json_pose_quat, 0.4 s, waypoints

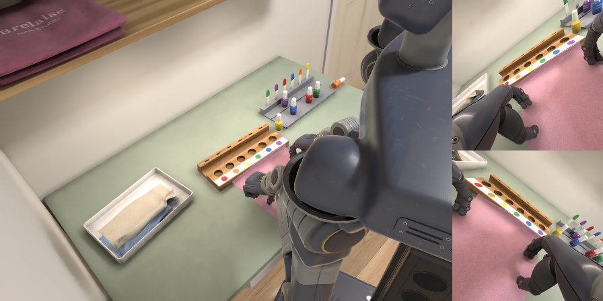R 276 -273 16, 4 6 -100, 95 -30 2, 43, tips 15 18 124, 24 76 125, 6 76 125, -10 40 66, -21 39 59. L 334 -85 16, -1 -8 -100, -95 30 -2, 43, tips 15 -18 125, 24 -76 125, 6 -76 125, -10 -40 66, -22 -39 60. Base. Camera 25 518 895, 41 -58 -70, -86 -51 -8
{"right": {"position": [0.276, -0.273, 0.016], "rotation": [0.012, -0.806, -0.591, -0.034], "gripper": 0.043, "thumb": [0.015, 0.018, 0.124], "index": [0.024, 0.076, 0.125], "middle": [0.006, 0.076, 0.125], "ring": [-0.010, 0.040, 0.066], "little": [-0.021, 0.039, 0.059]}, "left": {"position": [0.334, -0.085, 0.016], "rotation": [0.026, 0.591, -0.805, 0.030], "gripper": 0.043, "thumb": [0.015, -0.018, 0.125], "index": [0.024, -0.076, 0.125], "middle": [0.006, -0.076, 0.125], "ring": [-0.010, -0.040, 0.066], "little": [-0.022, -0.039, 0.060]}, "base": [0.000, 0.000, 0.000]}

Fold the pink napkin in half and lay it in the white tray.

{"right": {"position": [0.275, -0.273, 0.013], "rotation": [0.013, -0.806, -0.590, -0.033], "gripper": 0.040, "thumb": [0.015, 0.020, 0.124], "index": [0.024, 0.073, 0.125], "middle": [0.006, 0.073, 0.125], "little": [-0.021, 0.040, 0.059]}, "left": {"position": [0.333, -0.085, 0.011], "rotation": [0.025, 0.591, -0.805, 0.029], "gripper": 0.040, "thumb": [0.015, -0.021, 0.124], "index": [0.024, -0.073, 0.125], "middle": [0.006, -0.074, 0.125], "little": [-0.021, -0.039, 0.060]}}
